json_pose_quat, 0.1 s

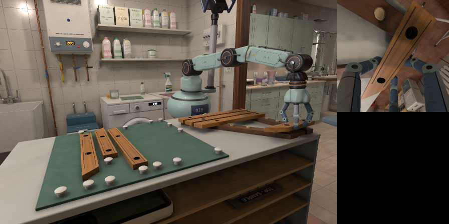R 726 45 55, 7 -1 -100, 100 0 7, 53, tips 0 -37 148, 28 19 146, -27 19 148. Base. Camera 1204 -772 294, -88 41 -21, 43 90 -3
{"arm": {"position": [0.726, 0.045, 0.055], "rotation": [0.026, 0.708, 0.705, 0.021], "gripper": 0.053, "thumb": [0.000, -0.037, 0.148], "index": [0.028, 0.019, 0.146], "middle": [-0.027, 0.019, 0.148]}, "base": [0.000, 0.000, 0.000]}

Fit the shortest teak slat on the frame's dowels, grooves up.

{"arm": {"position": [0.725, 0.046, 0.044], "rotation": [0.026, 0.711, 0.702, 0.016], "gripper": 0.038, "thumb": [0.000, -0.012, 0.139], "index": [0.025, 0.003, 0.143], "middle": [-0.021, 0.004, 0.144]}}
